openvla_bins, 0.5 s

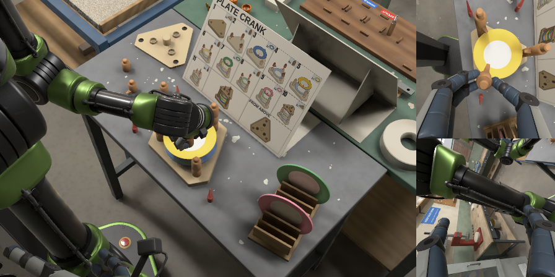R -188 159 612, -76 -30 58, 51 28 81, 126, tips 0 -75 146, 12 74 147, -12 74 147. L -47 -1 1194, -15 34 93, 84 -45 30, 18, tips 0 17 145, 12 -19 146, -12 -17 147. Base. Camera 2019, 0 -55 -84

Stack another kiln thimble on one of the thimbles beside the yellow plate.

128 128 128 128 128 128 255 128 128 128 128 128 128 128 128 128 133 140 136 128 133 136 6 128 130 129 128 128 128 128 127 128 128 128 128
